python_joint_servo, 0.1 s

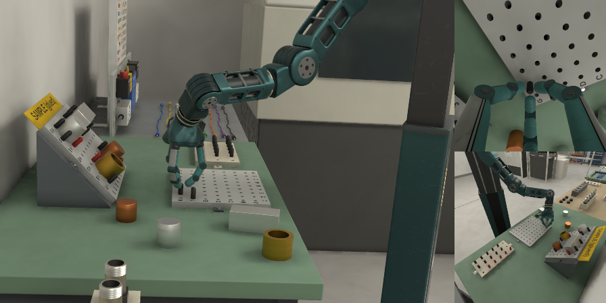R joints -55 32 54 -40 -84 -90, 408 351 49, 0 0 -100, -86 51 0, 17, tips 0 -18 151, 14 8 151, -15 8 151. Torso joints 811. Base. Camera -238 1686 499, 36 -90 -24, -92 -38 6
arm.servo_j([-0.967, 0.559, 0.936, -0.704, -1.467, -1.571])
arm.gripper.move(0.017)
arm.move_thumb(0.000, -0.018, 0.151)
arm.move_index(0.014, 0.008, 0.151)
arm.move_middle(-0.015, 0.008, 0.151)
torso.move(0.811)
base.move(0.000, 0.000, 0.000)

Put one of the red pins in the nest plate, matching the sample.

arm.servo_j([-0.930, 0.495, 1.141, -0.696, -1.552, -1.691])
arm.gripper.move(0.024)
arm.move_thumb(0.000, -0.020, 0.151)
arm.move_index(0.018, 0.010, 0.152)
arm.move_middle(-0.017, 0.010, 0.151)
